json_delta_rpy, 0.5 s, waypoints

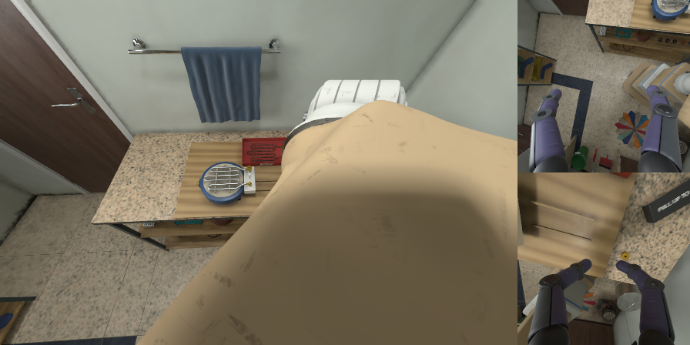R 105 -531 152, 1 0 -100, -73 -68 0, 37, tips 0 -27 146, 0 27 146. L 300 276 591, 38 -20 -90, -71 -69 -15, 126, tips 0 75 146, 0 -74 147. Base. Head -63 55. Camera 69 -64 787, 25 -51 -82, -89 -46 1

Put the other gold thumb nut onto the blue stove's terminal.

{"right": {"position": {"x": -77.0, "y": -18.8, "z": -64.1}, "rotation": {"roll": 0.1, "pitch": 0.5, "yaw": 42.6}, "thumb": {"thumb_x": 0.0, "thumb_y": 0.0, "thumb_z": -0.1}, "index": {"index_x": 0.0, "index_y": -0.1, "index_z": 0.1}}, "left": {"position": {"x": 0.3, "y": 0.1, "z": -0.1}}, "base": {"forward": -0.1, "left": 0.0, "turn_left": 0.0}, "head": {"pan": 0.1, "tilt": 0.0}}
